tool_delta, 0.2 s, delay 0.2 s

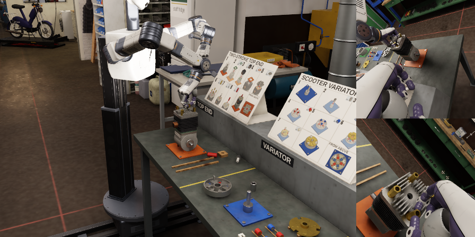R 48 574 1622, -1 100 0, -72 0 -69, 1, tips 18 36 105, 19 60 108, 7 45 63, -10 43 56, -22 42 51. L 123 465 2006, 0 100 0, 36 0 93, 15, tips 17 -26 106, 17 -68 107, 7 -43 74, -10 -40 66, -22 -40 59. Base. Camera 787, 0 36 93, 100 1 0

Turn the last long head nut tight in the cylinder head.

R504500499500501425505t500496501i500504501m500500500r500499500l500500500 L499502500500500500499t500500500i500500500m500500500r500500500l500500500 B500500500
